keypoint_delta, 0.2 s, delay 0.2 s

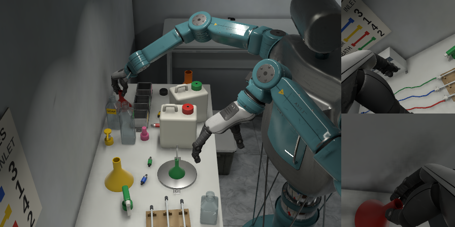R -229 907 1379, -4 100 4, -77 -5 64, 14, tips 16 32 124, 21 61 125, 4 60 125. L 111 615 679, 0 100 0, 95 0 31, 96, tips 15 12 123, 21 -106 124, 4 -106 125. Base. Camera 1790, -1 60 80, 100 1 0

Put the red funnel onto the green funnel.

R501416499490499509508500488t501508498i500494498m500496499 L500500500 B500500500
